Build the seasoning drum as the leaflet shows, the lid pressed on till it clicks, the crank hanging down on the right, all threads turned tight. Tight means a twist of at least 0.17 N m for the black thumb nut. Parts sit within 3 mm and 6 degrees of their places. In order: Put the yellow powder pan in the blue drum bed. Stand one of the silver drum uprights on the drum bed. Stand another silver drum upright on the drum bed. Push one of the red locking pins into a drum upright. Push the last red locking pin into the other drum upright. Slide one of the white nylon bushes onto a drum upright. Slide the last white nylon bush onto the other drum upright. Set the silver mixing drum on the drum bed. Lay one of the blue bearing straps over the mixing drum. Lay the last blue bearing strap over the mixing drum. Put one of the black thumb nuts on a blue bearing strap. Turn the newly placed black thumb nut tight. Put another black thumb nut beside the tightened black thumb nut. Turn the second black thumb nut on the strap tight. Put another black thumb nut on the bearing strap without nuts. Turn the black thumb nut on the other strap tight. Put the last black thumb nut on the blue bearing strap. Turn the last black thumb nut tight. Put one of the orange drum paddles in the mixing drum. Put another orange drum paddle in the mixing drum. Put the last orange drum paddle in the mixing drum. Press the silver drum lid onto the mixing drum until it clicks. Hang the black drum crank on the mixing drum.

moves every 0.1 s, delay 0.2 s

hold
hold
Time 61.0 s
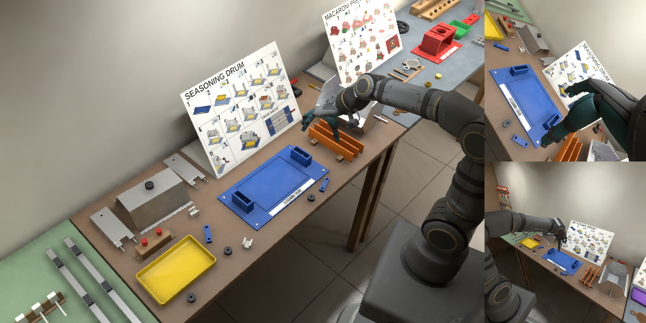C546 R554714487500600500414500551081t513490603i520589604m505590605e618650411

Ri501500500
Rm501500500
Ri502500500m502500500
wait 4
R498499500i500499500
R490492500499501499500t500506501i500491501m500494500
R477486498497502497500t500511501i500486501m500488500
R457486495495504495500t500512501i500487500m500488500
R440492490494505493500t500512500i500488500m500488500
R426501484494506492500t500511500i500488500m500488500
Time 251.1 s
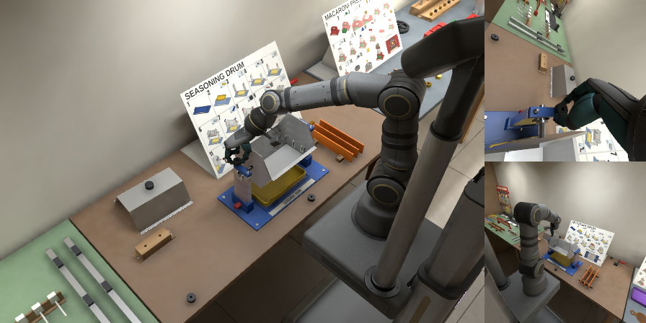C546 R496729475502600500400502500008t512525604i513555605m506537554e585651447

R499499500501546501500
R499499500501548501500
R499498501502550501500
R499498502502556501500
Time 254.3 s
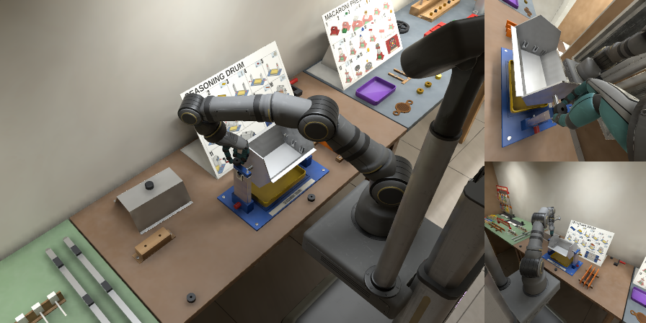C546 R495728474500600500599500488010t513524604i513555605m506537552e544674455

R501499501500458500500t500498500i500502500
R501499501500441501500t500497500i500503500
R501499501500429501500
R501499500500423500500
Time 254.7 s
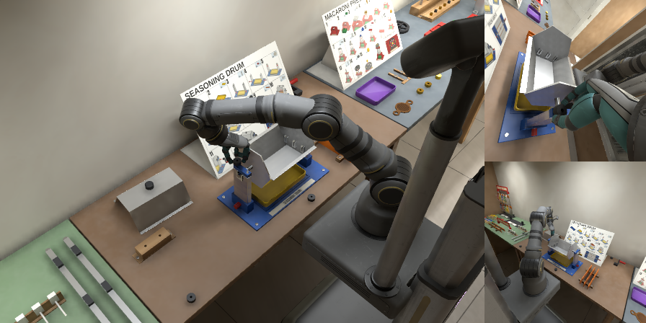C546 R496728475500600500599500516014t513521604i513558605m506537552e545671453

R501499501501420500500
R501499500501420500500i500502500
R501499500501420500500
R501499500500420500500
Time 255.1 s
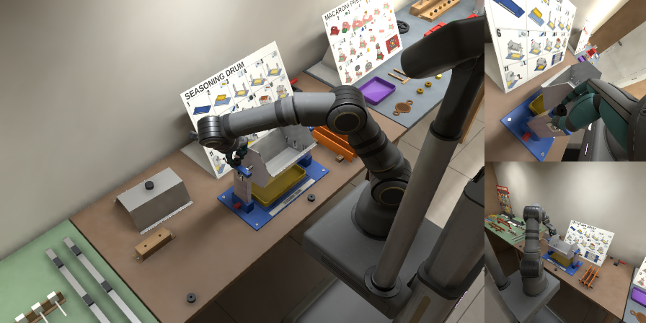C546 R496728475500600499557501582016t513520604i513559605m506537552e556661448

R501499500500420500500m500500502
R501499500500421500500m500500505
R501499500500428501500t500499500m500499507
R501499500500437501500m500499506
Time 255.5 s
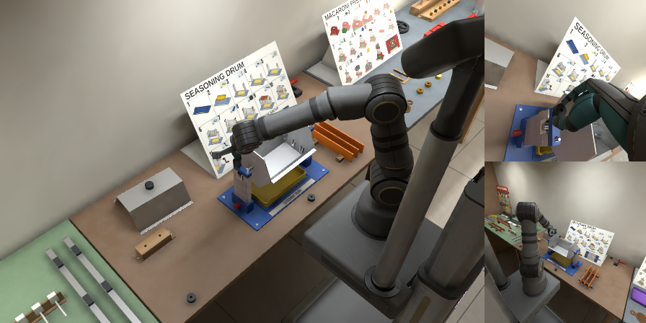C546 R496728475501600499476501597017t513519604i513560605m506537554e575652445

R501499501500444502500m500500505
R500498502500449502500
R500498503500453502500
R499498504500455502500
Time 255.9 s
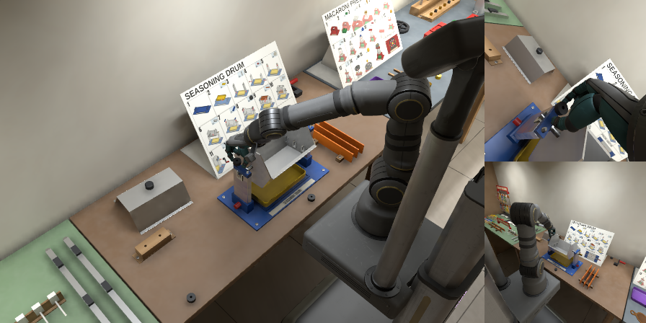C546 R496729474502600499419502559017t513519604i513561605m506536561e587650444

R499498503500454501500
R498498503500450501500
R498498501500445502500
R498498501499438502500
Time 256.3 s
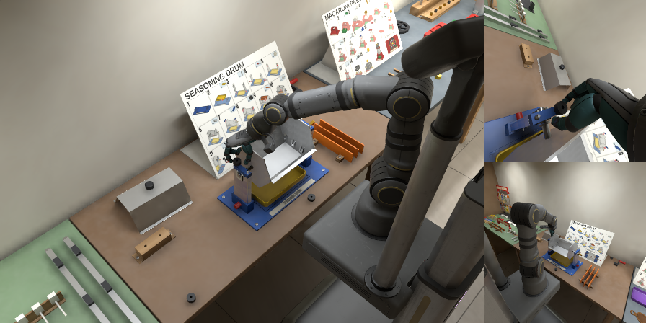C546 R496728475502600500401502515018t513519604i513561605m506537562e588650445

R498498501499430502500
R498498501499424502500
R499499501499421502500
R500500501498420501500e442529525
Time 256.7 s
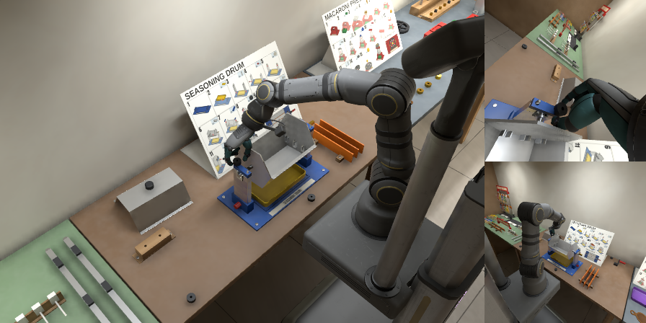C546 R496728475501600501412502452018t513519604i513561605m506537562e580651449

R502500501499420500500
R502501501499419499500
R502501500499419499500
R501501501499420499500
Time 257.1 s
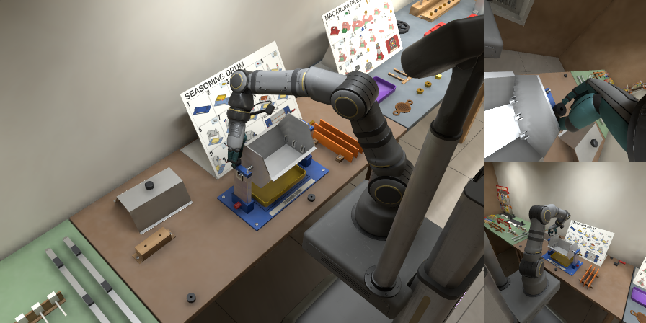C546 R495728475499600501477500403018t513519604i513561605m506537562e563659457

R501500501500420499500
R500499501500429499500
R500499500500443499500
R501500501500458499500e493510505
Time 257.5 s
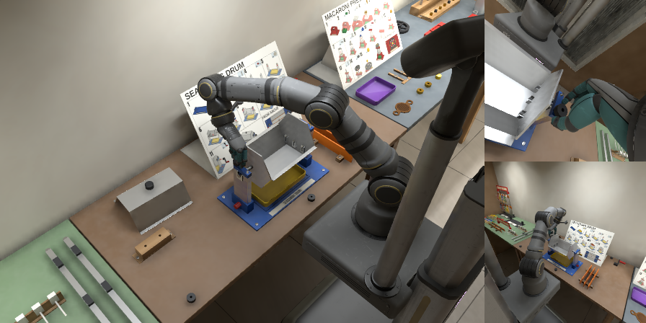C546 R496728475499600500558500419018t513519604i513561605m506537562e549670461

R501500501500473500500
hold
hold
hold
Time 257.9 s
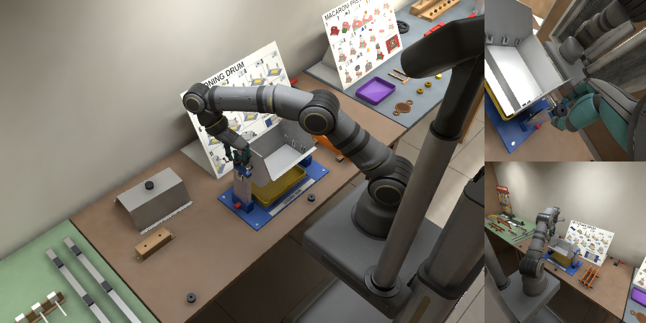C546 R496728475500600499588500453018t513519604i513561605m506537562e545674461

hold
hold
hold
hold
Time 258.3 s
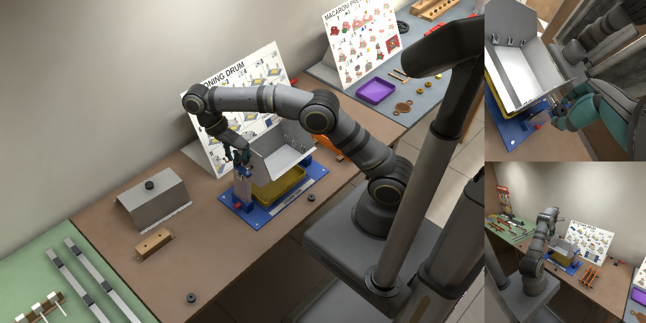C546 R496728475500600499590500455018t513519604i513561605m506537562e545674462

hold
R500500500
hold
hold
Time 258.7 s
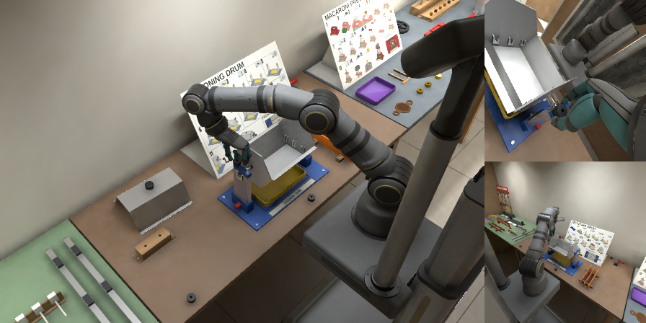C546 R496728475500600499589500455018t513519604i513561605m506537562e545674462

R500500500501502500500t500501500i500498500
R500501500501506499500t500504500i500495500
R500501500501514499500
R500501501500525500500t500504500i500495500
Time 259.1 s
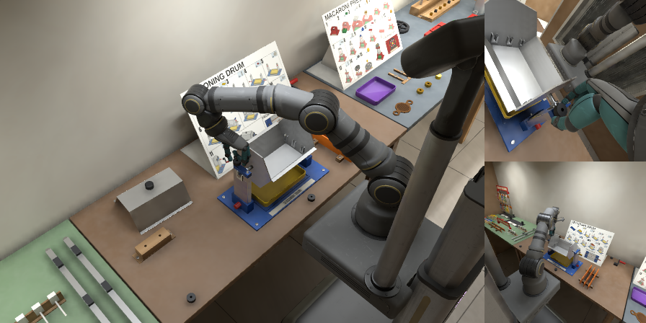C546 R495728474500600500589500455017t513519604i513560605m506537562e545674462

R501500501500542500500t500503500i500495500
R501499501500559501500t500503500i500499500
R501499501500571500500t500501500i500497499
R500499501500577501500t501506499i501492498m500500499
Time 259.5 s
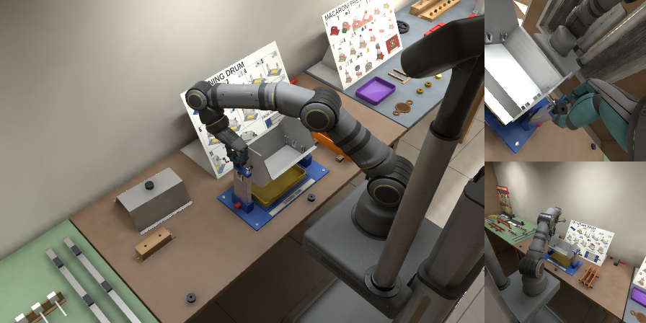C546 R495729474500600501573500431011t513523604i513555606m506537562e546674463

R500499501499580501500t502511497i502487496m500500497
R500498501499581501500t502513496i502486496
R501498501499581501500t502514496m500500497
R501498501499581501500m500500497
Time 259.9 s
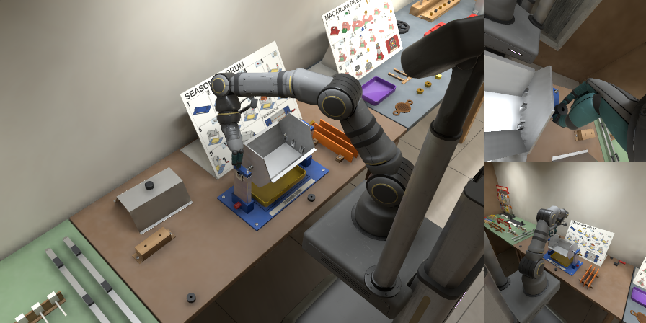C546 R495729474500600501502501400009t512524604i513554605m506537560e557665464

R501498501500580501500
R501499502500579500500m500500497
R501499502500574500500
R501499502500568501500
